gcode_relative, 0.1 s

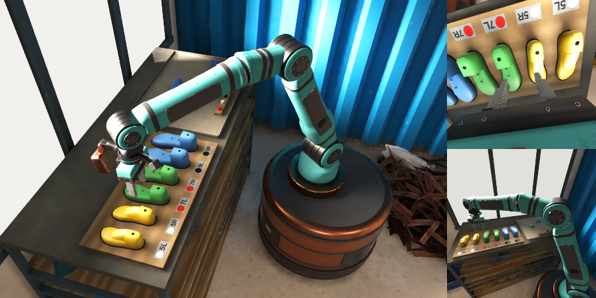R 563 658 117, 0 0 -100, -7 100 0, 52. Camera 61 1299 1025, 24 -68 -70, -94 -34 1

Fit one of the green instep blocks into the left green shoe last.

G91 G1 X4.3 Y-27.8 Z-1.8 A0.0 B0.0 C0.3 S52.4
